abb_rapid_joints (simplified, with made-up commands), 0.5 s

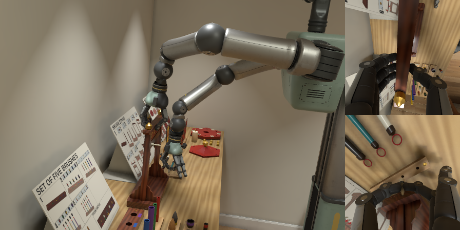R joints 65 26 -108 59 -48 -4 -26, 581 -212 38, 7 8 -99, -87 49 -2, 0, tips 0 -10 128, 23 84 143, 0 7 130, -23 86 142. L joints 98 8 -110 71 -71 8 153, 635 41 329, 12 0 -99, -99 0 -12, 20, tips 0 20 144, 23 -17 146, 0 -17 146, -23 -17 147. Torso joints 928. Base. Camera 365 1404 743, 13 -96 -25, -98 -16 9
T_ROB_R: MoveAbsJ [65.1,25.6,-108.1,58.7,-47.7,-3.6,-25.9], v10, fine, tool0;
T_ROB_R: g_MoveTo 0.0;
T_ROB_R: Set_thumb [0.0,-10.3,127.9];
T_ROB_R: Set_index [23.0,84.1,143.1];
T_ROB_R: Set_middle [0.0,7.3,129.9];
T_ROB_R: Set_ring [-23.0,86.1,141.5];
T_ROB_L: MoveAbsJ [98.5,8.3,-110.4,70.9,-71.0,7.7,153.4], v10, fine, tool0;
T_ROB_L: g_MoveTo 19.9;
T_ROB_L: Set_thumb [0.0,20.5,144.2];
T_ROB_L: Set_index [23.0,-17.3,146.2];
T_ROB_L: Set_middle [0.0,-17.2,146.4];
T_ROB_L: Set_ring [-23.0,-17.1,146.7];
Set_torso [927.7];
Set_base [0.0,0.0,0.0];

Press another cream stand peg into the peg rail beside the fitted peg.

T_ROB_R: MoveAbsJ [69.8,34.6,-106.4,88.7,-46.6,-27.0,-15.7], v300, fine, tool0;
T_ROB_R: Set_thumb [0.0,-6.2,125.3];
T_ROB_R: Set_index [23.0,88.6,139.9];
T_ROB_R: Set_middle [0.0,0.0,125.8];
T_ROB_R: Set_ring [-23.0,85.3,141.8];
T_ROB_L: MoveAbsJ [98.5,8.3,-110.3,71.0,-71.0,7.7,153.5], v10, fine, tool0;
T_ROB_L: g_MoveTo 5.2;
T_ROB_L: Set_thumb [0.0,-4.4,132.1];
T_ROB_L: Set_index [23.0,-2.3,140.2];
T_ROB_L: Set_middle [0.0,-1.9,140.6];
T_ROB_L: Set_ring [-23.0,-1.8,140.5];
